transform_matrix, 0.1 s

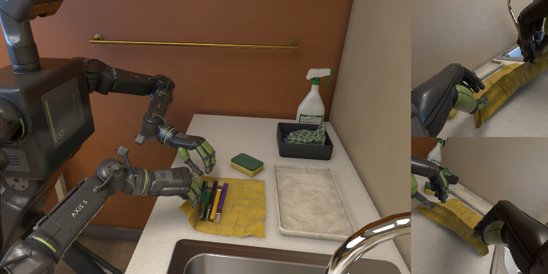R 451 -77 984, 40 33 -86, 84 24 49, 0, tips 13 40 125, 17 51 125, 4 49 125, -13 47 121, -28 49 109. L 462 62 972, 53 -31 -79, -78 19 -59, 16, tips 15 -32 124, 21 -63 125, 4 -63 125, -13 -61 122, -28 -63 109. Base. Camera 568 -702 1483, -12 88 -46, 99 13 0
right matrix: -0.367 0.840 0.400 0.451 0.912 0.242 0.330 -0.077 0.180 0.486 -0.855 0.984; gripper: 0.000; thumb: 0.013 0.040 0.125; index: 0.017 0.051 0.125; middle: 0.004 0.049 0.125; ring: -0.013 0.047 0.121; little: -0.028 0.049 0.109
left matrix: -0.333 -0.782 0.526 0.462 -0.932 0.191 -0.306 0.062 0.139 -0.593 -0.793 0.972; gripper: 0.016; thumb: 0.015 -0.032 0.124; index: 0.021 -0.063 0.125; middle: 0.004 -0.063 0.125; ring: -0.013 -0.061 0.122; little: -0.028 -0.063 0.109
base: 0.000 0.000 0.000

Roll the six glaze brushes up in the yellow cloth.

right matrix: -0.367 0.840 0.399 0.451 0.913 0.242 0.330 -0.077 0.180 0.486 -0.855 0.984; thumb: 0.018 0.066 0.114; index: 0.019 0.036 0.120; middle: 0.004 0.043 0.122; little: -0.028 0.050 0.109
left matrix: -0.323 -0.794 0.515 0.461 -0.936 0.188 -0.297 0.063 0.139 -0.577 -0.805 0.971; gripper: 0.010; thumb: 0.015 -0.035 0.124; index: 0.021 -0.059 0.126; middle: 0.004 -0.060 0.125; ring: -0.013 -0.058 0.122; little: -0.028 -0.060 0.109
